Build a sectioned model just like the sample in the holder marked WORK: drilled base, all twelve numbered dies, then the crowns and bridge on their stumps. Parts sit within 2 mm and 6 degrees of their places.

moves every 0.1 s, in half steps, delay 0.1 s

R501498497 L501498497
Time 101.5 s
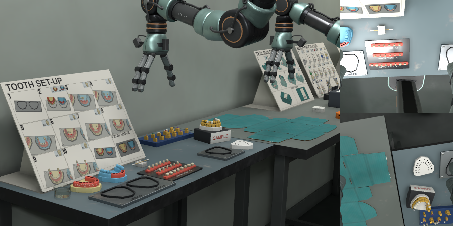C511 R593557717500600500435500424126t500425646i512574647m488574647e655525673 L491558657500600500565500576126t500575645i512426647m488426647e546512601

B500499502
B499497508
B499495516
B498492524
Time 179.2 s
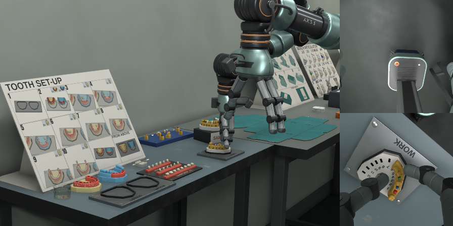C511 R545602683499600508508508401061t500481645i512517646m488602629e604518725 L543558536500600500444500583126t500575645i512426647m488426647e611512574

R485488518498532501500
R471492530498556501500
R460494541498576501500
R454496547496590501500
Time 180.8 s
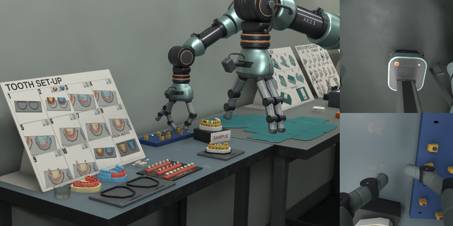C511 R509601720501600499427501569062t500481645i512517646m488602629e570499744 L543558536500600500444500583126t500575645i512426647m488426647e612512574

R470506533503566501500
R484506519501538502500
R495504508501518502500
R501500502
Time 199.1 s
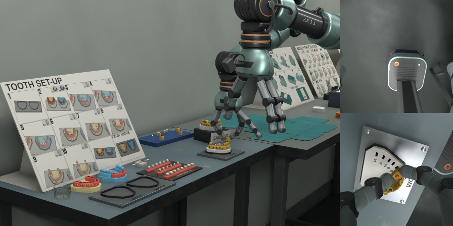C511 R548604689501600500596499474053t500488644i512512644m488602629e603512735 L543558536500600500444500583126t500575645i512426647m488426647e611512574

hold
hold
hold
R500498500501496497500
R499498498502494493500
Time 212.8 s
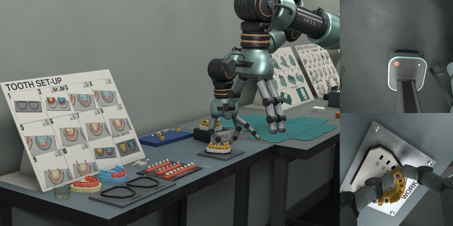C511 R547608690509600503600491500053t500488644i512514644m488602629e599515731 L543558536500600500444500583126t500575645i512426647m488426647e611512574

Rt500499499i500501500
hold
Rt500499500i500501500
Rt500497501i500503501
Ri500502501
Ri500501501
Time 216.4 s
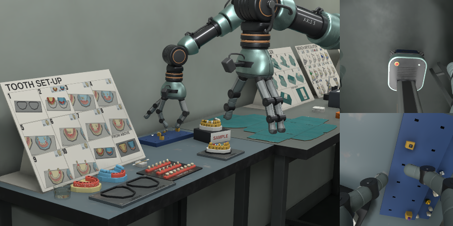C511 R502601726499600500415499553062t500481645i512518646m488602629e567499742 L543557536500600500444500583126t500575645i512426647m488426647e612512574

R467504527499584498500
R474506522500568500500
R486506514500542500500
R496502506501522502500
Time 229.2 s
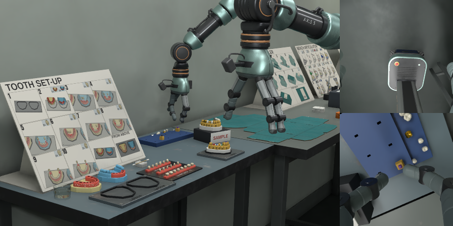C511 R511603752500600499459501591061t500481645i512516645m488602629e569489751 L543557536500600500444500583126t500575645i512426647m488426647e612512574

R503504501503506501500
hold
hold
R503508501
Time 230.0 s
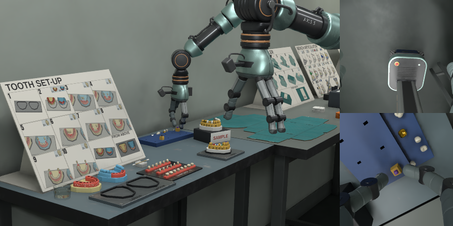C511 R511608753500600500462500592061t500481645i512516645m488602629e569496746 L543558536500600500444500583126t500575645i512426647m488426647e612512574

R504508499
hold
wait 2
Rt500502500i500497499
R502498499
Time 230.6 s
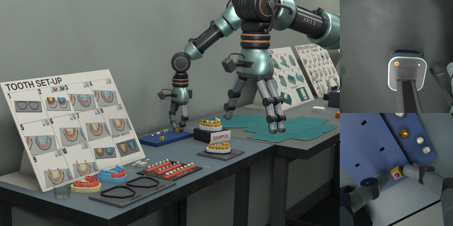C511 R511610753500600500462500592058t500483645i512514645m488602629e569497745 L543558536500600500444500583126t500575645i512426647m488426647e612512574

Rt500502500
Rt500503500i500497499
Rt500503499
Rt500503499i500497499
Rt500503499
Ri500498499
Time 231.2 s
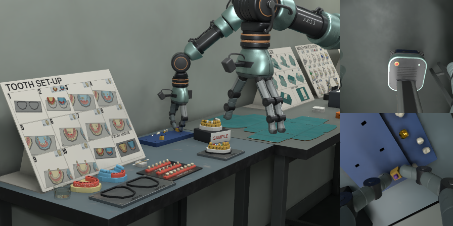C511 R511610753500600500462500592054t500486645i512512644m488602629e569497745 L543558536500600500444500583126t500575645i512426647m488426647e612512574

Rt500503499i500497499
Rt500503499
hold
hold
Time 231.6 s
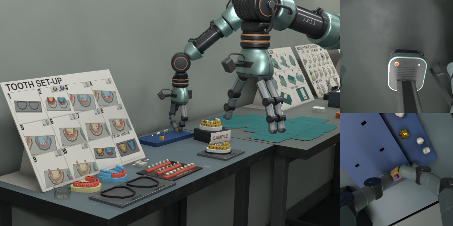C511 R511610753500600500462500592053t500487644i512512644m488602629e569497745 L543558536500600500444500583126t500575645i512426647m488426647e612512574

R503482501
R503464501
R503452497500494500500
R505448490498486501500
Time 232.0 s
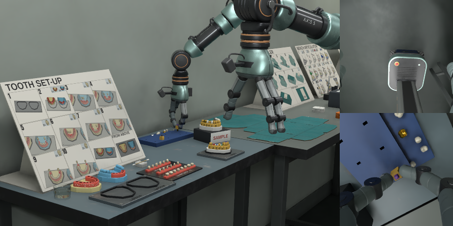C511 R511605753500600501461500592053t500487644i512512644m488602629e569491750 L543558536500600500444500583126t500575645i512426647m488426647e612512574

R507454478500464500500
R506462466500440500500
R509472456500420500500
R511480451500410500500
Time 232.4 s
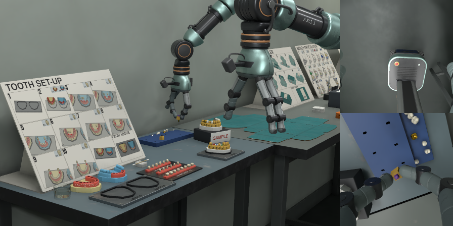C511 R511597747500600501434499575053t500487644i512512644m488602629e566480755 L543558536500600500444500583126t500575645i512426647m488426647e612512574

R515486449499406498500
R515490449499404498500
R516494451500404500500
R519496452500406500500
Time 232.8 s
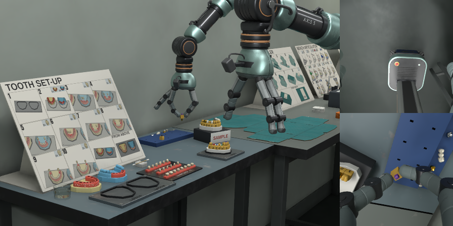C511 R514595737500600500401500515053t500487644i512512644m488602629e566479755 L543558536500600500444500583126t500575645i512426647m488426647e612512574

R520496452500404500500
R521496454500406500500
R522496456500406500500
R524496455499406498500
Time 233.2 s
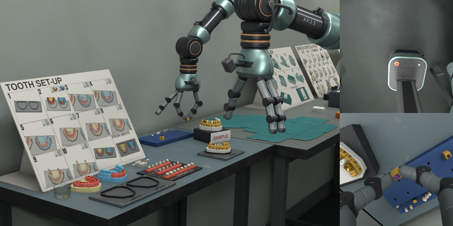C511 R518594727499600500415500447053t500487644i512512644m488602629e569481755 L543558536500600500444500583126t500575645i512426647m488426647e612512574

R524496457499406498500
R526496456500404500500
R529496457500402500500
R530496459500406500500
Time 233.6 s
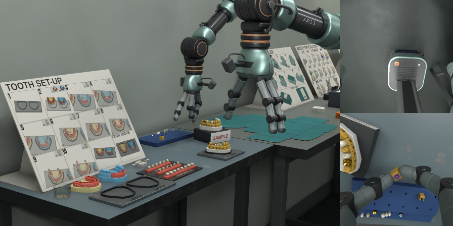C511 R522594718500600500469500405053t500487644i512512644m488602629e572485754 L543558536500600500444500583126t500575645i512426647m488426647e612512574

R532496460500404500500
R533496462500406500500
R533496462500404500500
R535496461500404500500
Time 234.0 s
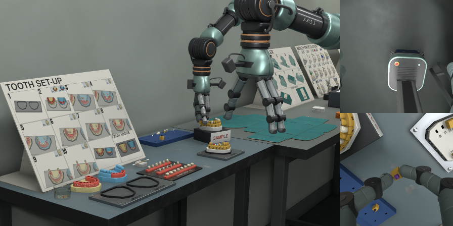C511 R529594709500600500537500407053t500487644i512512644m488602629e577489753 L543558536500600500444500583126t500575645i512426647m488426647e612512574

R537496463500402500500
R538498464500406500500
R538502464500406500500
R540506464500404500500
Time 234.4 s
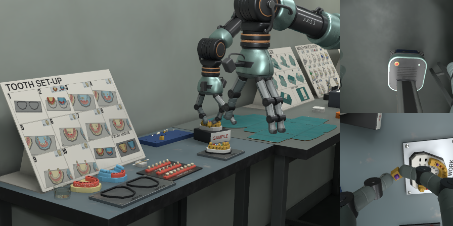C511 R536594702500600500588500453053t500487644i512512644m488602629e585496750 L543558536500600500444500583126t500575645i512426647m488426647e612512574

R539512468500408500500
R538520471500418500500
R528528479500440500500
R519534489500462500500
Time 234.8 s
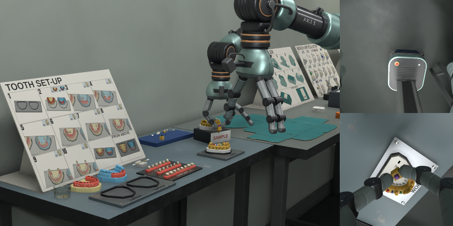C511 R543597695500600500599500514053t500487644i512512644m488602629e595504744 L543558536500600500444500583126t500575645i512426647m488426647e612512574

R511536494500480500500
R504534499
R503520501
hold
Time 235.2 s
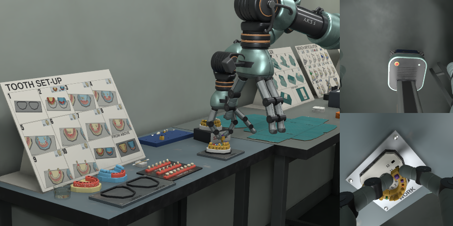C511 R545605694501600500596500526053t500487644i512512644m488602629e599509739 L543558536500600500444500583126t500575645i512426647m488426647e611512574

hold
hold
R502498499502498499500
R503498497504498499500
hold
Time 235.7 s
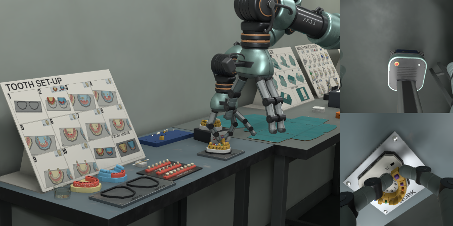C511 R545605694501600500596499527053t500487644i512512644m488602629e599510738 L543557536500600500444500583126t500575645i512426647m488426647e611512574

R504500499
hold
R503502501
R503506501
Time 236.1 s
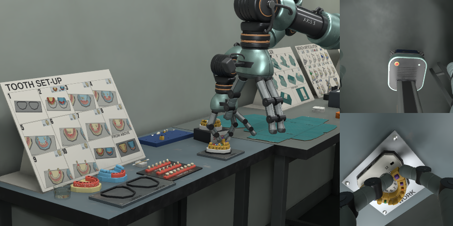C511 R545605694501600501596499527053t500487644i512512644m488602629e599510737 L543558536500600500444500583126t500575645i512426647m488426647e611512574

R502508499
R502508499
R502506499
hold
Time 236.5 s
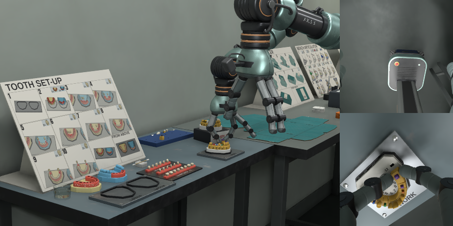C511 R545607694501600501596499527053t500487644i512512644m488602629e600511736 L543558536500600500444500583126t500575645i512426647m488426647e611512574

hold
hold
Rt500499500i500501500
hold
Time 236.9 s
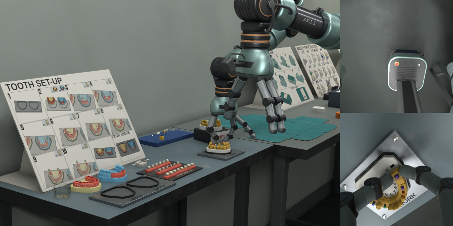C511 R545608694501600501596499527053t500487644i512512644m488602629e600511736 L543558536500600500444500583126t500575645i512426647m488426647e611512574

hold
Rt500499500i500501500
hold
Ri500501500
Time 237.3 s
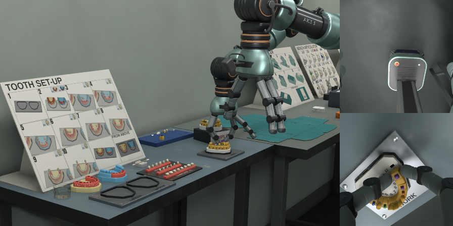C511 R545608694501600501596499527055t500486644i512513644m488602629e600511736 L543558536500600500444500583126t500575645i512426647m488426647e611512574

Rt500498500i500502501
Ri500503501
Rt500498500
Rt500498501i500502501
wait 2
R504484499t500499500
R504468499
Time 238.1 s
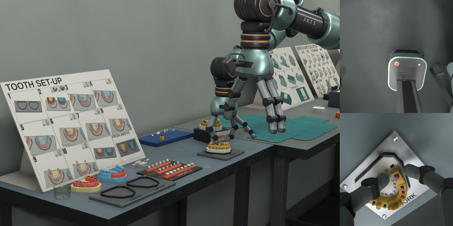C511 R545606694501600501596499527060t500482645i512517646m488602629e600511737 L543558536500600500444500583126t500575645i512426647m488426647e611512574

R503466501t500499500
R501474502500504500500
R495484504500518500500
R488488507500536500500
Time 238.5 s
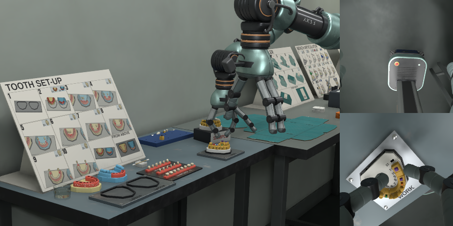C511 R545601694501600501598499522061t500482645i512517646m488602629e597507741 L543557536500600500444500583126t500575645i512426647m488426647e611512574

R480492510500558500500
R473494514500578500500
R468494518500590500500
R467496519501594502500
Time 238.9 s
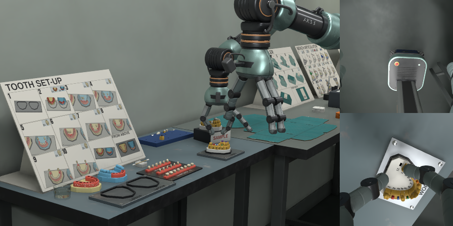C511 R539600697502600501595498470061t500482645i512517646m488602629e591505743 L543558536500600500444500583126t500575645i512426647m488426647e611512574

R468498518501594502500
R470498518498596501500
R468498518498596501500
R468498518501594502500
